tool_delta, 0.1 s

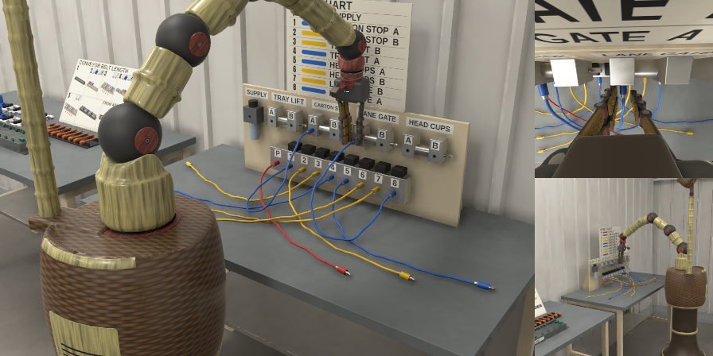R 239 574 1686, 6 99 8, 79 0 -61, 25. Base. Camera 805, -1 38 92, 100 2 0

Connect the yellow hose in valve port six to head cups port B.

R478494480 B500500500
